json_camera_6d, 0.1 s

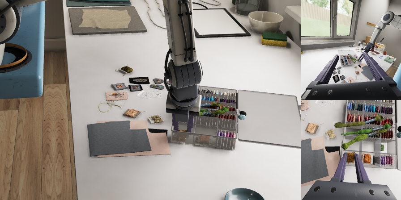R 85 77 1227, 4 57 82, 99 11 -13, 24. L -201 -354 1369, 87 33 -37, -45 21 -87, 80. Camera 708, 4 -87 -50
{"right": {"position": [0.085, 0.077, 1.227], "rotation": [0.164, -0.811, 0.561, 0.986, 0.113, -0.126], "gripper": 0.024}, "left": {"position": [-0.201, -0.354, 1.369], "rotation": [0.211, -0.920, -0.331, -0.447, 0.210, -0.869], "gripper": 0.080}}

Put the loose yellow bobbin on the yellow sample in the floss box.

{"right": {"position": [0.085, 0.082, 1.230], "rotation": [0.164, -0.811, 0.561, 0.986, 0.112, -0.126], "gripper": 0.020}, "left": {"position": [-0.201, -0.354, 1.368], "rotation": [0.211, -0.920, -0.331, -0.447, 0.210, -0.869], "gripper": 0.080}}
